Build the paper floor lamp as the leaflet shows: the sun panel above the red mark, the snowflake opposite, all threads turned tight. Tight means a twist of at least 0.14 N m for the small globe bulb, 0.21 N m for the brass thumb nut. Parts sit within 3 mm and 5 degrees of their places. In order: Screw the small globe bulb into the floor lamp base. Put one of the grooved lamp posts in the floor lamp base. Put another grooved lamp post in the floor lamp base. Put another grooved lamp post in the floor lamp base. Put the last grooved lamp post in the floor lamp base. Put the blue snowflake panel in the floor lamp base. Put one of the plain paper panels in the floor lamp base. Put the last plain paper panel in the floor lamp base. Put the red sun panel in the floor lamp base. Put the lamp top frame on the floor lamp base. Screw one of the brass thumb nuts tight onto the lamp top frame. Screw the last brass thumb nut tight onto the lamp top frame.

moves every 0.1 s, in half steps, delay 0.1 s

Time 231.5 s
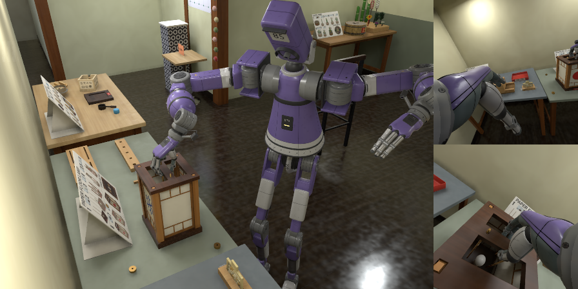C530 R447697544500600499412499452032t515523624i524571626m506571625r490542556e458641631 L632649502458591505564526572096t515512623i521394624m504394625r487393622e697620583

R508442494t500491500i500508500m500509500r500499505
R522440487500498500500m500507500r500499505e499476485
R550452466500496500500r500499506e501480462
R576474451502494499500t500499500m500501500r500499505
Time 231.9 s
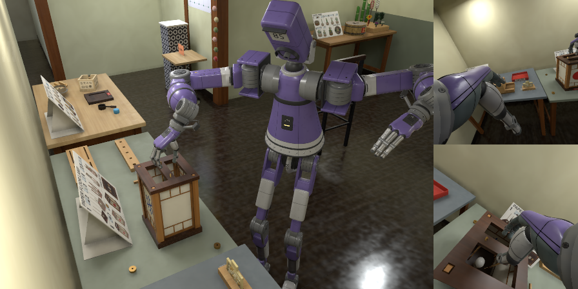C530 R452685540500600499413499451048t515515624i524578626m506579625r490541562e458637628 L632649502458591504564526572096t515512623i521394624m504394625r487393622e697620583

R588490443502494499500t500499500
R591496441500492500500r500500502
R590506444500492500500e519504421
R583520447500492500500t500501500e523506426
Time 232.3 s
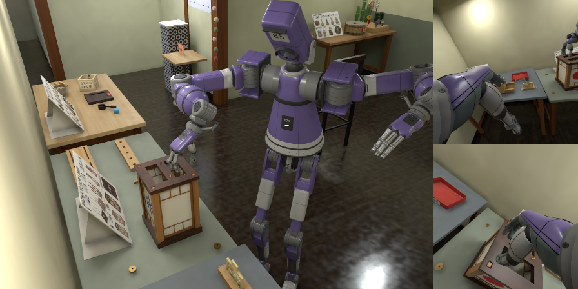C530 R471684528500600499416499446049t515514624i524579626m506579625r490540565e461638611 L632649502459591505564526572096t515512623i521394624m504394625r487393622e697620583

R574546452500492500500
R561568461500492500500
R548592471500492500500
R536596478500492500500i499499500
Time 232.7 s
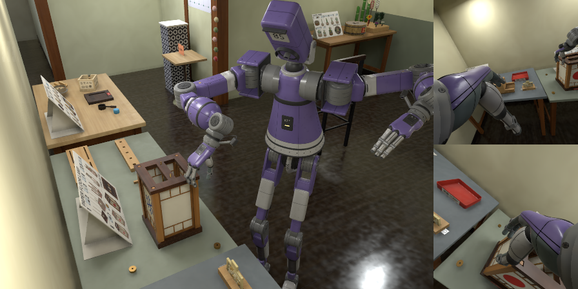C530 R484695519500600500419500442048t515515624i524579626m506579625r490540566e465642601 L632649502459591505564526572096t515512623i521394624m504394625r487393622e697620583

R527602482500492500500m500499500e521546479
R524604486500492500500e521544483
R521604488499492498500e522546487
R519606488499492498500e526550489
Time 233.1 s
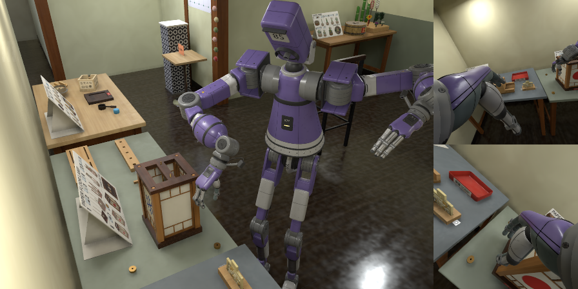C530 R490717516500600501422500437047t515515624i523578626m506578625r490540566e470653596 L632649502458591504564526572096t515512623i521394624m504394625r487393622e697620583

R517604489498494501500e530552488
R517606489498494501500e533552486
R515602490498494501500e536550487
R515596490498494501500e538548488
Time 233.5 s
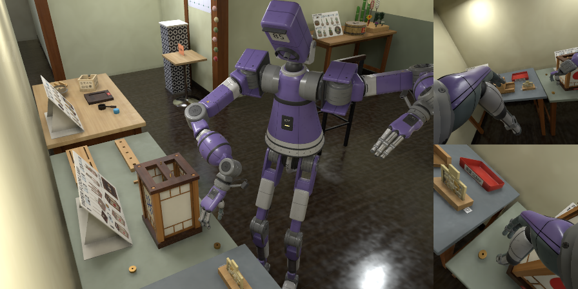C530 R494740513500600500426500433047t515515624i523578626m506578625r490540566e477664592 L632649502459591505564526572096t515512623i521394624m504394625r487393622e697620583

R513582494500494500500t500501500e535540489
R508562494e529530490
R504534496498498501500
hold
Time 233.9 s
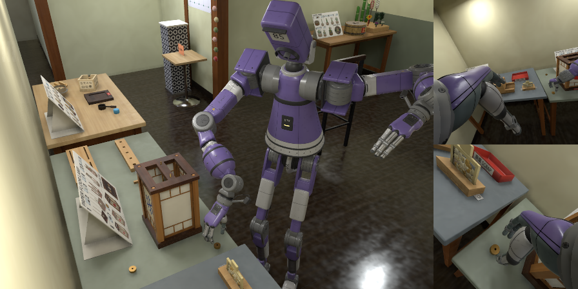C530 R496756511500600501428501431047t515516624i523578626m506578625r490540566e484672589 L632649502459591505564526572096t515512623i521394624m504394625r487393622e697620583

hold
hold
hold
R500514500t500502500i500499500m500499500
R500528500t501506500i500496500m500497500r500500499
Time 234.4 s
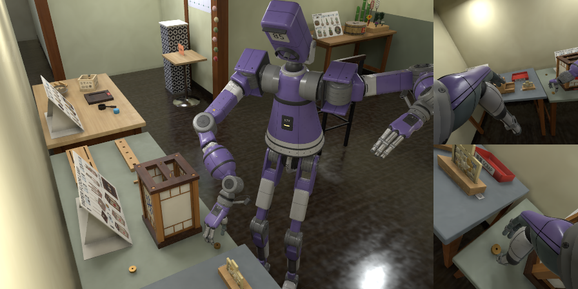C530 R496757511499600500428500430047t515516624i523578626m506578625r490540566e486674589 L632649502458591505564526572096t515512623i521394624m504394625r487393622e697620583

R500536500t501500500i501500500m500499500r500500501
R497536499t500504500i500497500m500498500r500501500
R500538500499500498500t500501500i500497500m500498500r500500501
R500532500i500498500m500499500
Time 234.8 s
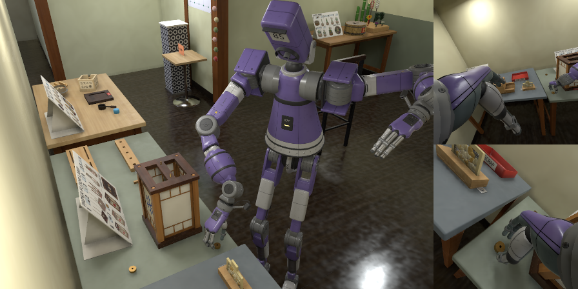C530 R496765511500600500428500430041t515519624i524575626m506576625r490540566e490678589 L632649502458591505564526572096t515512623i521394624m504394625r487393622e697620583

R498518501t500506499i500496499m500497499r500500499
R500506500t500504500i500495500m500496500r499500500
Rr499500500
Rt500502501i500496501m500497501r500500501
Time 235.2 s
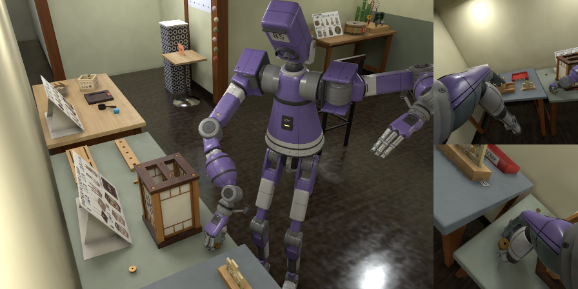C530 R496768511500600500428500430033t515524624i523571625m506573624r490540565e491679589 L632649502458591505564526572096t515512623i521394624m504394625r487393622e697620583

Rt500503501i500495500m500496501
Rt500504500i500494500m500495500
Rt500505500i500493500m500495500
Rt500506500i500494500m500494500
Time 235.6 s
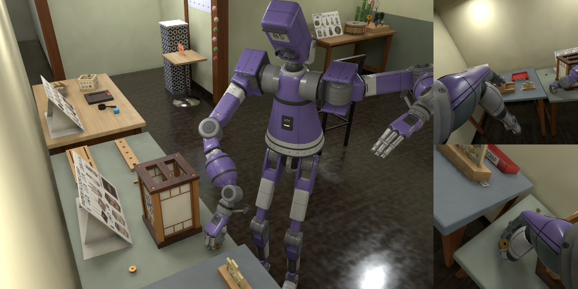C530 R496768511500600500428500430025t515526625i524565626m506567625r490540566e491679589 L632649502458591505564526572096t515512623i521394624m504394625r487393622e697620583

R500498500t500501500i500499499m500495500
R500494500m500495500
R500488500t500505499i500495499m500499500
R500480500t501512498i499492499m500498499r500500499
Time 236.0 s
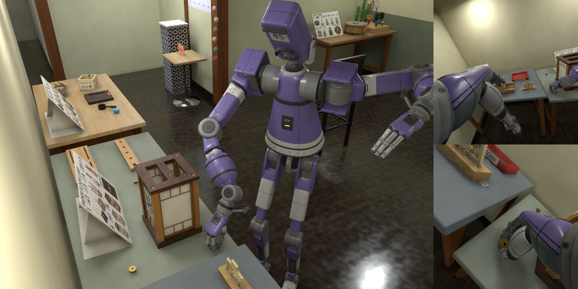C530 R496767511500600500428500430022t515526625i524564625m506562626r490540566e490678589 L632649502458591505564526572096t515512623i521394624m504394625r487393622e697620583

R500474500t501517495i499490498m500496497r500500497e486482498
R500470500t502519495i498489497m500493497
R499466498m500493497r500500497
R500472500t503516495r500500497
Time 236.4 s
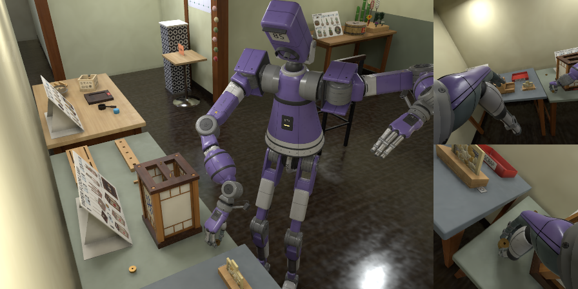C530 R496762511500600499428500430019t514529625i525563626m506563625r490540564e488676589 L632649502458591504564526572096t515512623i521394624m504394625r487393622e697620583

R500480500
Rt503517495r500500497
hold
Rr500501497
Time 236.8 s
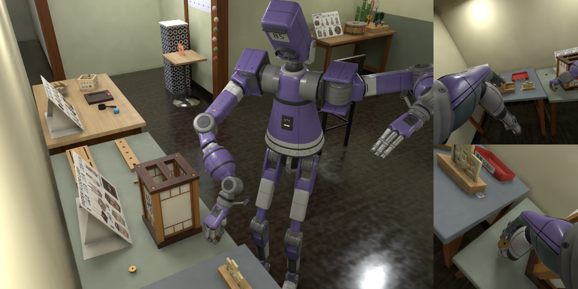C530 R496758511500600500428500430019t514529625i524563626m506562625r490540560e486674590 L632649502458591505564526572096t515512623i521394624m504394625r487393622e697620583

R500496500
R496474502500492500500
R492446502500482500500r500501498
R487422504502476499500e448446521
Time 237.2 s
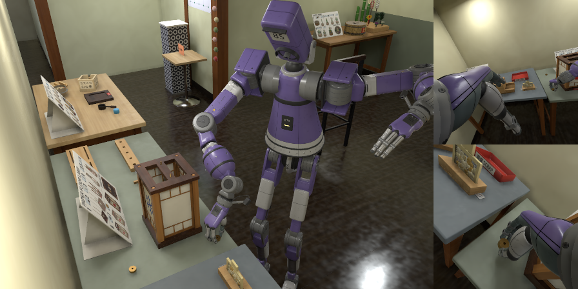C530 R496755511500600500430500429019t514529625i524563626m506562625r490541558e484673590 L632649502458591505564526572096t515512623i521394624m504394625r487393622e697620583

R486404507502470499500e442432527
R486394507499466498500e443428533
R485388505499464498500e449426537
R483388506502462499500e455426536
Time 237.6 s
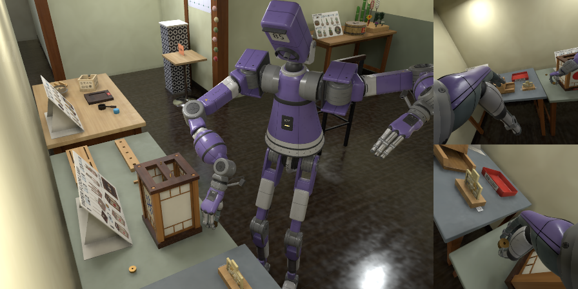C530 R493736513500600499446500416019t514529625i524563626m506562625r490542556e473660596 L632649502458591505564526572096t515512623i521394624m504394625r487393622e697620583

R483388506502462499500e462428537
R484392508501464497500e470432538
R481386507501464497500e474432538
R476392510501462497500e478436538
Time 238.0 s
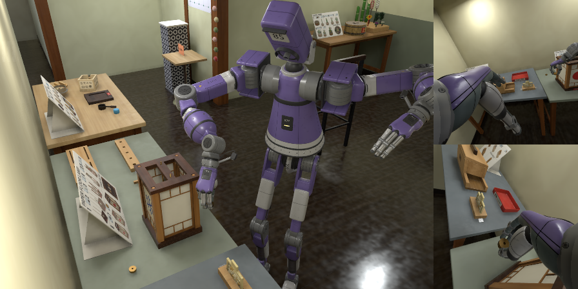C530 R489709515501600500475500403019t514529625i524563626m506562625r490542556e463641606 L632649502458591504564526572096t515512623i521394624m504394625r487393622e697620583

R470396512499460498500t504517495i498488496r500501499
R455396518499458498500
R443410524502456499500
R427432532501456497500
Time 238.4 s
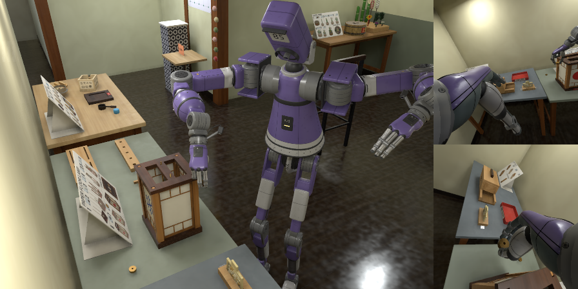C530 R483690517501600500501500400019t515529625i525563626m506562625r490543556e460633613 L632649502458591505564526572096t515512623i521394624m504394625r487393622e697620583

R412456539501458497500
R402478545499460498500
R404496545500464500500
R420518537500470500500e499512503
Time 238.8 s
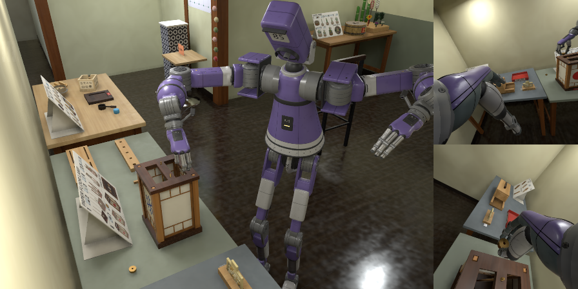C530 R465679526502600501532500405019t515529625i525563626m506562625r490543555e459632621 L632649502458591505564526572096t515512623i521394624m504394625r487393622e697620583

R440532528500476500500e502512495
R469538513500486500500
R488538504
R498526501
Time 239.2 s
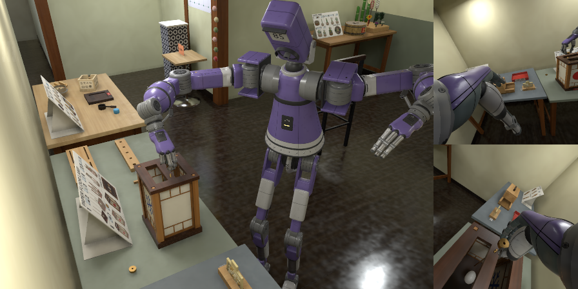C530 R453685532503600501548499412019t515529625i525563626m506562625r490543555e459635621 L632649502458591504564526572096t515512623i521394624m504394625r487393622e697620583

R500506500501500502500
hold
hold
hold
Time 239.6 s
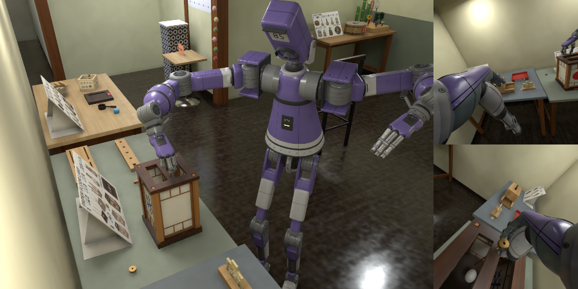C530 R452688532502600501548500412019t516529625i525563626m506562625r490543555e459637621 L632649502458591505564526572096t515512623i521394624m504394625r487393622e697620583

R500506500
R501512502
R501514502
R501510502
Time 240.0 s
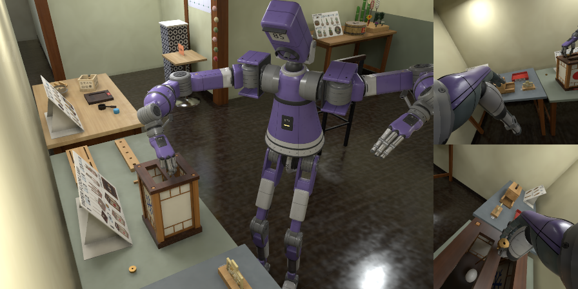C530 R452690532502600501548500412019t516529625i525563626m506562625r490543555e459637621 L632649502458591505564526572096t515512623i521394624m504394625r487393622e697620583

R500510500
R500510500
hold
hold
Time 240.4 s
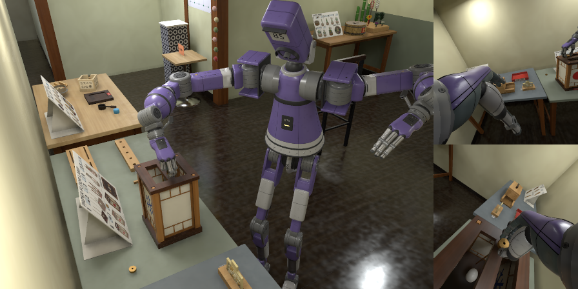C530 R452692532502600501548500412019t516529625i525563626m506562625r490543555e459638621 L632649502458591505564526572096t515512623i521394624m504394625r487393622e697620583

hold
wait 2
R498508501498498496500
R498512501496502493500
R498510501497524495500
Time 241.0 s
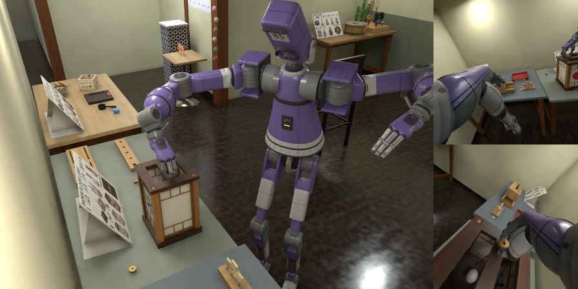C530 R452693532504600501549499413019t516529625i525563626m506562625r490543555e459639621 L632649502458591505564526572096t515512623i521394624m504394625r487393622e697620583

R498504501499546498500
R499502503502562499500i497488496m500496498
R499502503502570499500e495476540
R499502503500574500500
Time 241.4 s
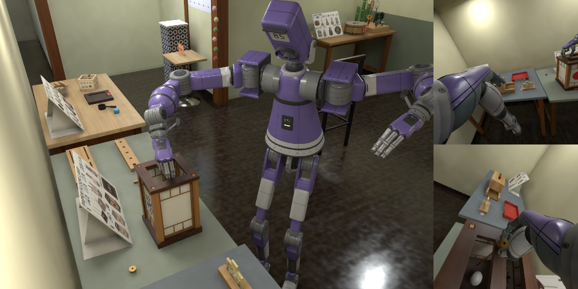C530 R452693532505600499508498400018t515529625i525563626m507562625r490543555e458637629 L632649502458591505564526572096t515512623i521394624m504394625r487393622e697620583

R501502502500574500500
R501502502500574500500
R500502500500576500500
R500502500502582499500
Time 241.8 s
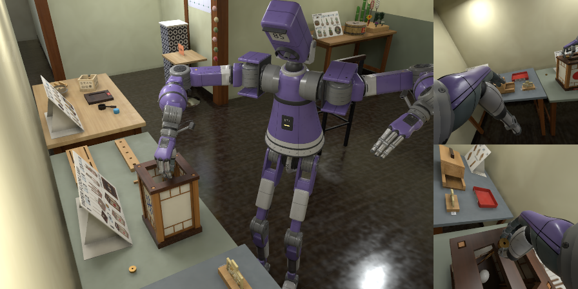C530 R452693533504600496461498408018t515529625i524563626m507562625r490543555e458634632 L632649502458591505564526572096t515512623i521394624m504394625r487393622e697620583

R501502502502594499500
R500502500501606502500
R500502500503612501500
R500502500503616501500e523504395
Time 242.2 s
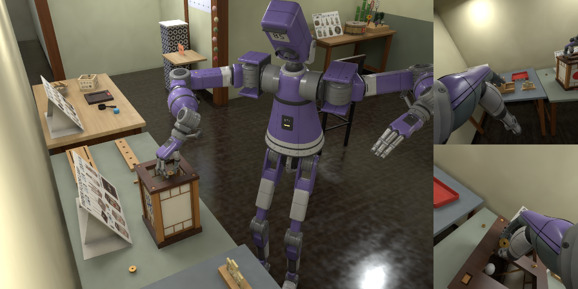C530 R452693533501600494410498456019t515528625i524563626m507562625r490543555e459635623 L632649502459591504564526572096t515512623i521394624m504394625r487393622e697620583

R500502500503616501500
R500502500503618501500
R502504499504616500500e548492395
R502502499504600500500e548468409
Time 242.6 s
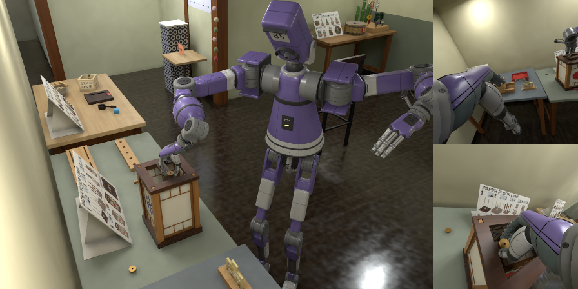C530 R452694533497600496407499538019t514528625i524562626m507561624r490543555e464638602 L632649502459591504564526572096t515512623i521394624m504394625r487393622e697620583

R502502499503578501500e544466431
R500500500502550499500t506518495i498490497
Re514490479
hold
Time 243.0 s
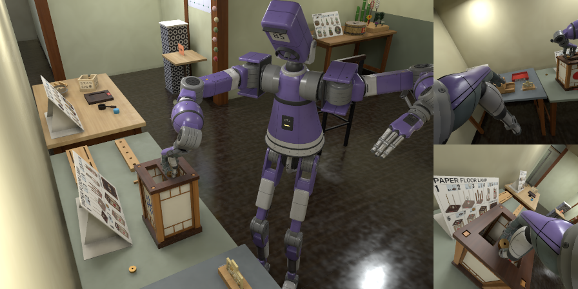C530 R453693533495600499436498577019t514528625i524562626m507562625r490543555e473632587 L632649502458591504564526572096t515512623i521394624m504394625r487393622e697620583

hold
Rt506517496m499496499
Rt503508499i499495499m500498500
R500502500501498497500t499500500i500501500m501500500
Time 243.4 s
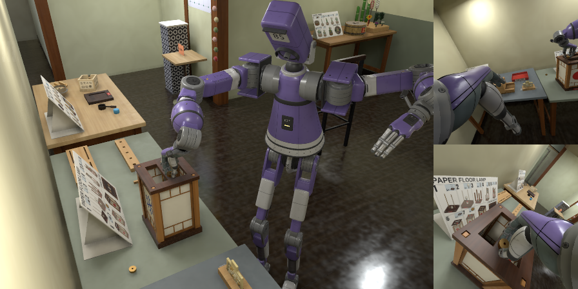C530 R453693533495600499436498577019t514528625i524562626m506561625r490543555e473631587 L632649502458591504564526572096t515512623i521394624m504394625r487393622e697620583

R497500499503478492500t500499500m501501500
R496500497504452489500t500499500i500502500m500502500
R496498497503422492500t500498500i500502500m500502500
R500498500501398497500t500497500i500503500m500503500e461476573
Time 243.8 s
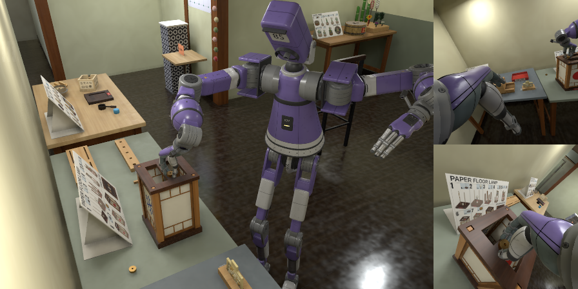C530 R452693533500600500419500559024t514525625i524564626m507564625r490543555e471631590 L632649502458591505564526572096t515512623i521394624m504394625r487393622e697620583

R503500501499388498500t500496499i500507499m500506499r500498504
R503500501499386498500t501497499i500505499m500505500r500499505
R501504502499388498500t501500499r500499505e467494595
R500500500499388498500t501502500r500499506
